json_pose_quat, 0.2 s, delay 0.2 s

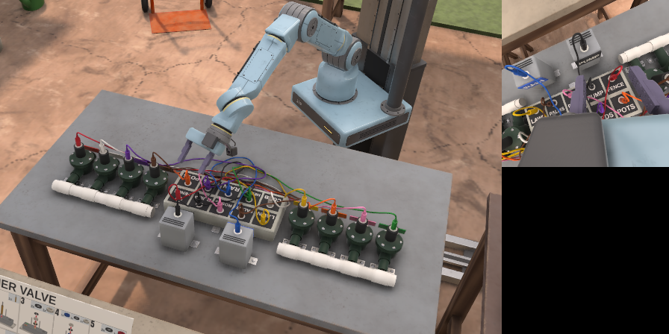R 775 304 189, 72 30 -62, 43 -90 6, 57. Base. Camera 1264 1303 1268, -39 -60 -69, -85 52 3
{"arm": {"position": [0.775, 0.304, 0.189], "rotation": [0.070, -0.875, -0.212, -0.429], "gripper": 0.057}, "base": [0.000, 0.000, 0.000]}

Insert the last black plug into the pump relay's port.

{"arm": {"position": [0.711, 0.249, 0.229], "rotation": [0.048, -0.915, -0.219, -0.336], "gripper": 0.072}}
